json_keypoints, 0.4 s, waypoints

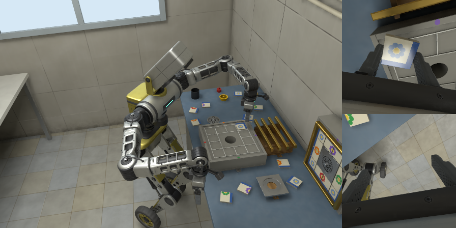R 467 -327 156, 0 0 -100, 33 -94 0, 110. L 466 253 152, 0 1 -100, 21 -98 -1, 55. Base. Camera 828 -993 1161, -46 64 -61, 84 53 -8
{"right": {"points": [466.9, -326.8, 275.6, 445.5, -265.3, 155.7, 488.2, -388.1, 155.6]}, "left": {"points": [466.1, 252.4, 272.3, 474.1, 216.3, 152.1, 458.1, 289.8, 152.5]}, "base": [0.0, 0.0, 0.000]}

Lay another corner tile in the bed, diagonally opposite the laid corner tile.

{"right": {"points": [466.9, -326.9, 275.8, 445.5, -265.4, 155.9, 488.3, -388.1, 155.7]}, "left": {"points": [439.0, 105.2, 271.0, 453.8, 76.8, 150.8, 423.9, 134.7, 151.1]}}
